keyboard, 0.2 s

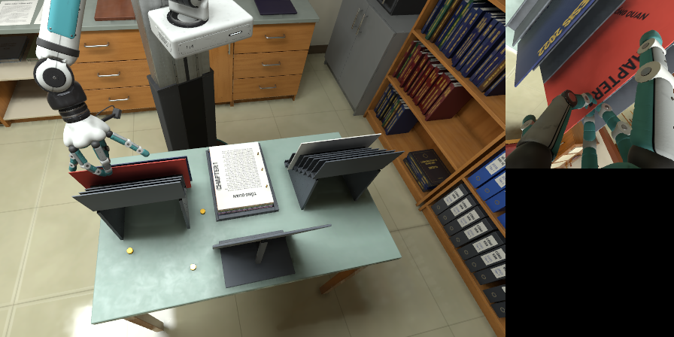R -345 644 422, 23 90 -36, 9 -39 -92, 0, tips 0 -6 145, 103 -33 138, 5 6 147, -6 7 147, -103 -33 138. Base. Camera 978, 6 82 57, 100 -8 0

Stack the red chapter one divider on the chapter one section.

> d1 r2 z11 index -4 1 2 little 1 0 0
